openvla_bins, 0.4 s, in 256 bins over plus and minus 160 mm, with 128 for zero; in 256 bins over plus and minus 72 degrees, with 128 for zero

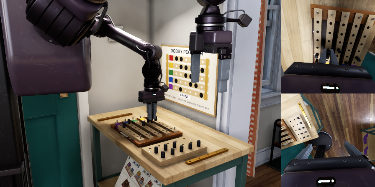R 162 -28 618, 1 97 24, 29 22 -93, 110. L 50 103 1145, 1 97 23, -85 13 -50, 12. Base. Camera 1252, -1 -97 -24

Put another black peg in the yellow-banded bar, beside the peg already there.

128 128 128 128 128 128 255 128 131 129 126 128 127 15 128 128 128
